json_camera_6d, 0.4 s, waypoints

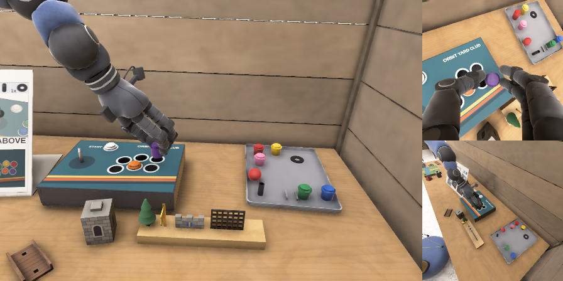R -125 2 654, 40 62 68, 80 13 -59, 27, tips 0 -26 177, 15 23 178, -15 25 178. Base. Camera 443, 3 -88 -47
{"arm": {"position": [-0.125, 0.002, 0.654], "rotation": [0.449, -0.777, 0.442, 0.798, 0.126, -0.589], "gripper": 0.027, "thumb": [0.000, -0.026, 0.177], "index": [0.015, 0.023, 0.178], "middle": [-0.015, 0.025, 0.178]}, "base": [0.000, 0.000, 0.000]}

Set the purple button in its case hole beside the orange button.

{"arm": {"position": [-0.145, 0.016, 0.664], "rotation": [0.438, -0.778, 0.450, 0.811, 0.125, -0.572], "gripper": 0.025, "thumb": [0.000, -0.025, 0.177], "index": [0.015, 0.023, 0.178], "middle": [-0.015, 0.023, 0.178]}, "base": [0.000, 0.000, 0.000]}
